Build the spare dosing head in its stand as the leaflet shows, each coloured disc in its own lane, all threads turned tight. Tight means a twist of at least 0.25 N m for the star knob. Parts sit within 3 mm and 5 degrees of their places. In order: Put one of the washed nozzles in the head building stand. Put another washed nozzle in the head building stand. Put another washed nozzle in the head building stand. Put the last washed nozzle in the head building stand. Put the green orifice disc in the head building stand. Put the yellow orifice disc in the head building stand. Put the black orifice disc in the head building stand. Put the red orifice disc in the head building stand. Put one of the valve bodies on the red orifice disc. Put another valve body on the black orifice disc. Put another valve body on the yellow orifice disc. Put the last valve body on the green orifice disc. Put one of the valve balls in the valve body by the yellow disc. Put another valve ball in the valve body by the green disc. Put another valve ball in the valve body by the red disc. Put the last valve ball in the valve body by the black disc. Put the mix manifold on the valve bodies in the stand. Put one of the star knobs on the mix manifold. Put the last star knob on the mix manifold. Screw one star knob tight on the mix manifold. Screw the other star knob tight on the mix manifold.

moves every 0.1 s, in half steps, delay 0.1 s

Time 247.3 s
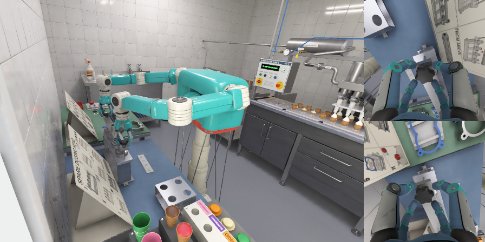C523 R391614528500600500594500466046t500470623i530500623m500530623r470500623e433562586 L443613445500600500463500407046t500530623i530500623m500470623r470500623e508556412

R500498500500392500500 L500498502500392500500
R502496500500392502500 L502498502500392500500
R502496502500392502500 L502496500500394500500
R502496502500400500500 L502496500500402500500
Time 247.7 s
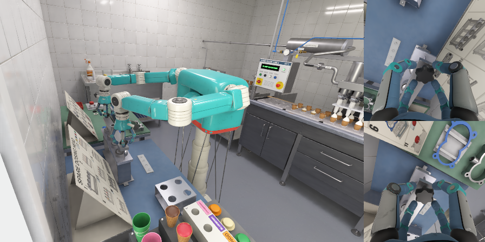C523 R390614527500600500589500545046t500470623i530500623m500530623r470500623e433561586 L442613445500600500541501409046t500530623i530500623m500470623r470500623e508556412

R502496502500438500500 L502498502500438500500
L502498502500478500500
L502496502500496500500
R502498502498500500500
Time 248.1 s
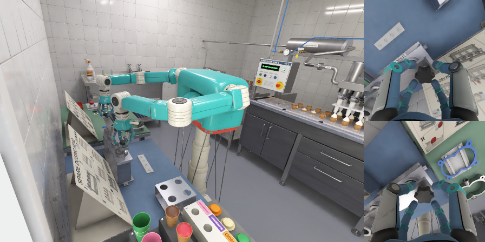C523 R391614528500600500574500568046t500470623i530500623m500530623r470500623e433561586 L443613445500600500565500424046t500530623i530500623m500470623r470500623e508557412

hold
R502498500500500500500
R502496500
L502498500
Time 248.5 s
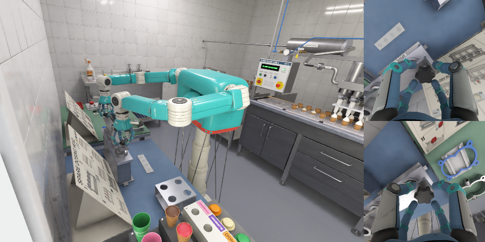C523 R391614527500600500573500568046t500470623i530500623m500530623r470500623e433561586 L443613445500600500565500424046t500530623i530500623m500470623r470500623e508557412

hold
R500498502 L502500500
hold
R502498500 L502500500
hold
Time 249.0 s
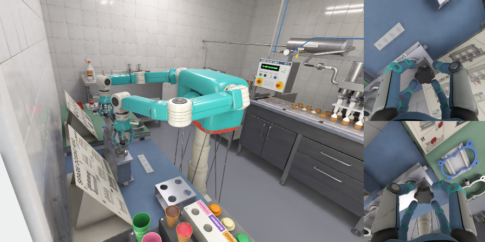C523 R390614528500600500574500568046t500470623i530500623m500530623r470500623e433561586 L443613445500600500565500424046t500530623i530500623m500470623r470500623e508557412

hold
hold
Rt500506499i496500500m500495500r505500500 Lt500496500i495500500m500505500r505500500
R502498502500502500500 L502496502500502500500
R502498502500504500500t500506500i496500500 L502496502500504500500t500496500i495500500r505500500
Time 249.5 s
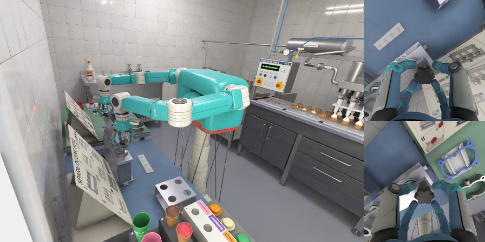C523 R390614527500600500574500568042t500473623i528500623m500528623r471500623e433561586 L443613444500600500565500424043t500528623i528500623m500472623r472500623e508557412

R502498502500504500500t500504500i496500500m500495500r505500500 L502496500500504500500t500496500i494500500m500505500r505500500
R500496500500508500500t500504500i496500500m500495500r505500500e500494500 L502496500500508500500t500496500i495500500m500505500r505500500
R502496500500520500500t500499500i496500500r505500500e500496500 L502496500500520500500t500496500i494500500m500505500r505500500
R502496502500554500500t500499500i496500500m500499500r501500500 L502498502500554500500t500496501i497500500m500500499r501500500
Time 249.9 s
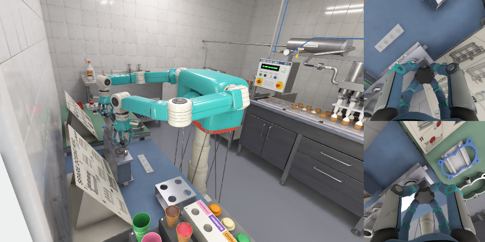C523 R390614527500600500579500561033t500477623i524500623m500523623r476500624e433560586 L443613444500600501558500418035t500524623i522500624m500476624r477500624e508557412

R502498502500588500500t500503499i496500499m500495498r505500498 L502498502500588500500t500496498i492500496m500509496r508500496
R502498502500604500500t500510496i488500495m500487494r513500494 L502498502500604500500t500490495i484500492m500517492r516500492
R502498500500608500500t500512495i485500493m500484493r517500492 L500498502500608500500t500488494i481500490m500521491r520500491
R502496502500608498500r516500493e500502498 L502496502500608500500t500491496i485500494m500516494r515500494
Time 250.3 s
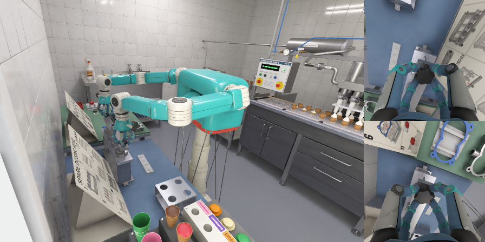C523 R390614527500600500600500493030t500479622i523500623m500522622r477500623e433562586 L443613444500600500490500401032t500522623i521500623m500477623r478500623e508556412

R502496502498610498500 L502496502500610502500i485500493
R502496502500610500500m500486494 L502496502500608502500
R502496502500608500500 L502496502500608500500
R502496502500608500500 L502496502500610500500
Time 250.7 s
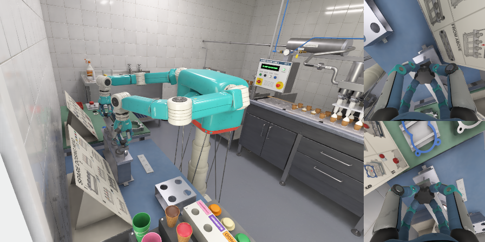C523 R390614527500600500571500430029t500479622i522500622m500521622r477500623e433563586 L443613444500600500427500431032t500522623i521500623m500477623r478500623e508555412

R502494502500608500500 L502496502500608500500
R502496502500608498500 L502496502500608500500
R502496502500610498500e500500498 L502496502500610500500
R502494502500610500500 L502496502500610500500
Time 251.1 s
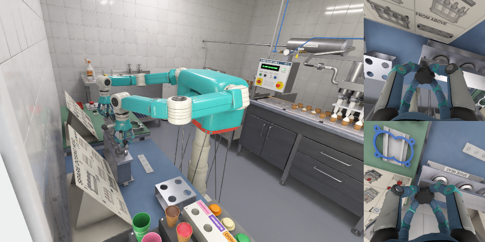C523 R390614527500600500488500401029t500479622i522500623m500521623r477500623e433565585 L442613444500600500401500516032t500522623i521500623m500477623r478500623e508555412

R502494502500608500500 L502496502500608500500
R502496502498608500500 L502496502500608500500
R502496502498608500500 L504496501500608500500
R502494502500608500500 L504496501500608500500
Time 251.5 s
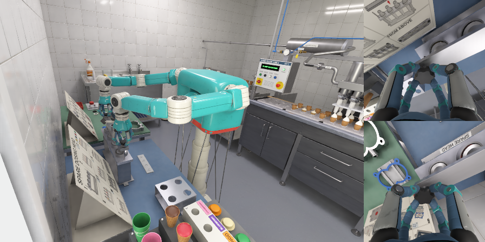C523 R390615527500600500420500440029t500479622i522500623m500521623r477500623e434567585 L442614444500600500443500582032t500523623i521500623m500477623r478500623e508554412

R502494502500610498500 L504496501500610500500t500490495m500516493r515500493
R502496502500610498500 L504494501500610500500t500488495i482500491m500518492r517500492
R502494502500608500500 L504494501500608500500t500487494i480500490m500520491r519500491
R502494502500608500500 L504494501500608500500t500486494i479500489m500521490r520500490
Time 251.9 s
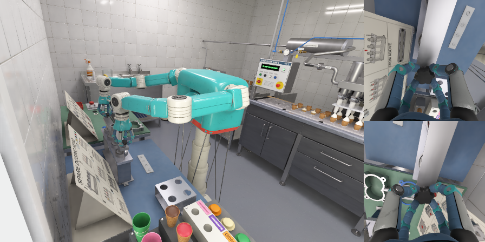C523 R390615527500600500400500507029t500479622i522500623m500521622r477500623e434569584 L442614445500600500511500599032t500522622i521500623m500477623r478500623e508554412

R502494502500608500500e502506498 L504494499500608500500
R502494502500608500500i486501494r515501494 L504494499500608498500
R502494502500610500500i485501493m500485493r516501493 L504494499500608498500
R502494502500610500500t500510496i486501494m500486494r515501494 L502494500500608500500
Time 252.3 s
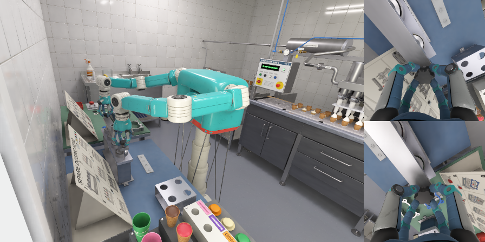C523 R390615527500600500436500577029t500479622i522500623m500521622r477500623e435571584 L442614445500600500579500561031t500522622i521500623m500477623r478500623e508553412

R502494502500608500500i486501494r515501494 L502494500500608500500
R502494502500606500500i486501494r515501494 L502494500500608500500t500489495i482500492m500518492r517500492
R502494502500600500500e504510497 L502494500500602500500t500490496i484500493m500516494r515500494
R502494502500564500500 L502494500500564500500t500491496i485500494m500515494r514500494
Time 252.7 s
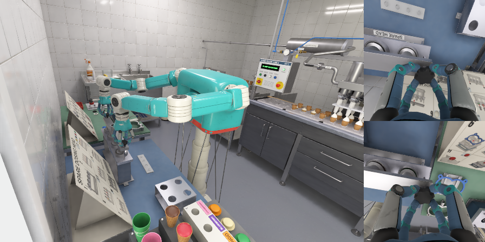C523 R390614527500600500520500598029t500479623i522500623m500521622r477500623e436574582 L442614445500600500597500476032t500522623i521500623m500477623r478500623e508553412

Ri485501493m500485493r516501493 Lt500489495i483500492m500517493r516500493
R502494502500504500500i486501494m500486494r515501494 Lt500488494i481500490m500519491r518500491
Ri485501493m500485493r516501493 Lt500486493i479500489m500521490r520500490
Rt500509497i488501495m500488495r513501495 Lt500490495i484500492m500516493r516500493
R502494502500498502500t500503499i496500499m500496499r505500499 Lt500497499i494500498m500506498r505500498
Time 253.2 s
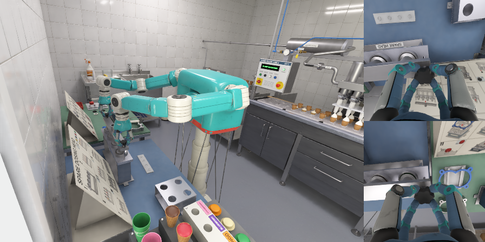C523 R390614527500600500530500595029t500478623i522500622m500521622r477500623e436575582 L442614445500600500594500467031t500522622i521500623m500477623r478500623e508553412

R502496502500496502500t500499500i501500500m500501500r499500500 L502494500500496500500t500501500i501500500m500499500r499500500
R502496502500488500500t500498500i502500500m500502500r498500500 L502496500500486500500t500502500i502500500m500498500r498500500
R502498502500472500500t500497500i503500500m500503500r497500500 L502498500500472500500t500503500i503500500m500497500r497500500
R502498502500440500500t500496500i504500500m500504500r496500500 L502498502500440500500t500504500i504500500m500496500r496500500
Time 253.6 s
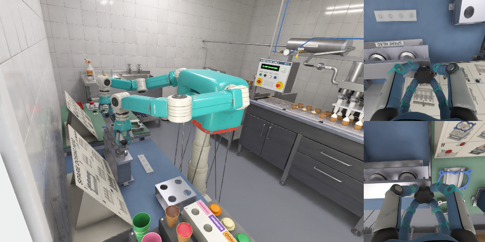C523 R390614527500600500520500598035t500476623i524500623m500524623r475500623e436574582 L442613444500600500597500477036t500525623i524500623m500475623r476500623e508553412

R502498500500410500500t500494500i505500500m500506500r495500500 L502498502500410500500t500504500i507500499m500495500r494500500
R502498500500396500500t500495500 L502498502498396500500t500503500i507500499
R502498502500392500500 L502498502498394500500t500502500i504500500
R502496502498392502500t500499500e495484509 L502498502500392500500i501500500
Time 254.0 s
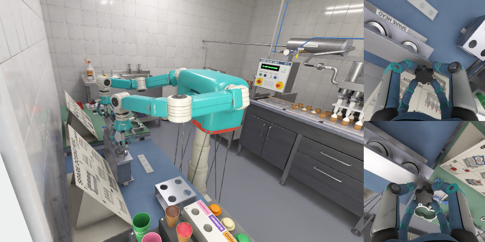C523 R390615527500600500449500586046t500470623i529500623m500529623r471500623e435572583 L442614444500600500588500547044t500529623i530500623m500471623r471500623e507553412

R502496502498392502500 L502496502500392500500e502510500
R502496502500392502500 L502496502500392500500i499500500
R502498500500392500500 L502498502500392502500
R500496500500392500500 L502498500500392502500
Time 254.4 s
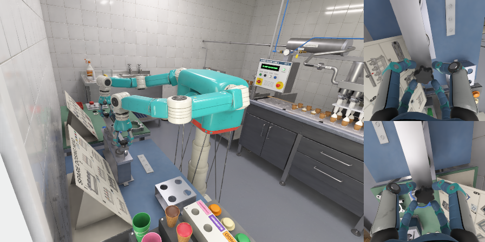C523 R390615527500600500403500522047t500470623i529500623m500530623r470500623e434569584 L443614445500600500526500597045t500529623i530500623m500470623r470500623e508554412

R500496502500394502500 L502496500500392500500
R502496502500394502500 L502496502500392500500
R502498502500392500500 L502496502498394500500
R502498500500392500500e496482503 L502498502498394500500
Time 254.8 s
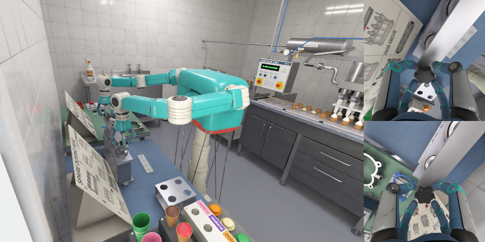C523 R390615528500600500416500445047t500470623i529500623m500530623r470500623e434567585 L443614444500600500448500586045t500529623i530500623m500470623r470500623e508555412

R502496500500394502500 L500498502500392500500
R502496502500394502500 L502498502500392500500
R502496502500392500500 L502496502500392500500
R502496502500392500500 L502496500500394502500
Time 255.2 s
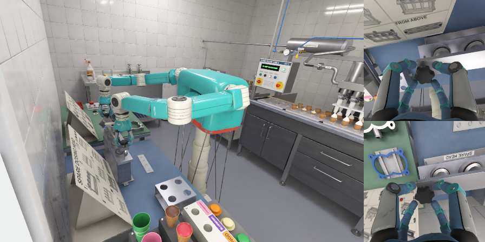C523 R390614527500600500481500402047t500470623i529500623m500530623r470500623e433564586 L443614445500600500402500522045t500529623i530500623m500470623r470500623e508555412

R502496500500392502500 L502498500500394500500
R502498500500392502500 L502498500500392500500
R502498500500392502500 L502496502498392500500
R500496502500392502500 L502496502498392500500
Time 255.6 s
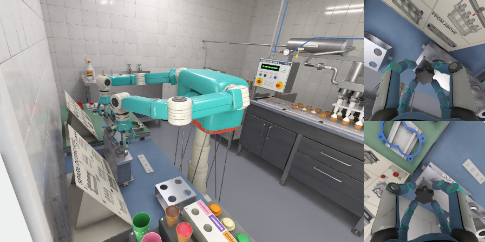C523 R390615527500600500558500419047t500470623i529500623m500530623r470500623e433563586 L443614444500600500417500445045t500529623i530500623m500470623r470500623e508555412

R502496502500394502500 L502496502500392500500
R502496502500394500500 L502498502500392500500
R502496502500392500500e498488500 L500498500500394500500
R500498502500392502500 L500496502500392500500
